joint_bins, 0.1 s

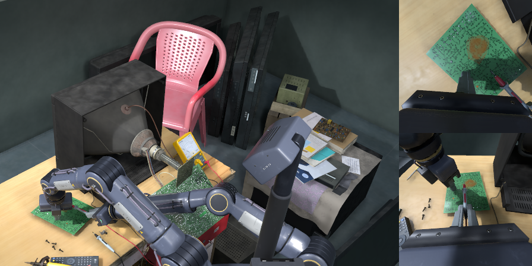R joints -58 94 15 39 -72 20 53, 409 509 73, 43 68 -59, 85 -53 0, 9. L joints 47 42 -7 70 1 44 -46, 433 634 28, 21 3 -98, 14 -99 0, 0. Torso joints 462. Camera -923 372 1457, 79 -13 -59, -8 -99 11

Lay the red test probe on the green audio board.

129 142 144 104 137 133 99 0 128 128 128 128 128 128 128 0 128
